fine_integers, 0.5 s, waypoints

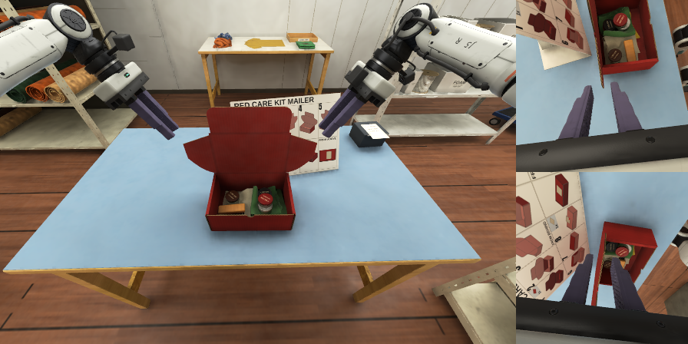R 612 -195 271, -1 47 -88, -100 -2 0, 30. L 602 243 271, 1 -47 -88, -100 -3 0, 29. Base. Head 0 46. Camera 151 0 567, 70 0 -72, 0 -100 0
61180,-19522,27066,-19717,19310,4942,2970,60232,24331,27150,19781,-19274,4911,2942,0,0,0,-22,7984

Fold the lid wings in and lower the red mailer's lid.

60900,-18737,25372,-19637,19381,4897,2971,60303,23234,25399,19711,-19339,4890,2942,0,1,2,-24,7985
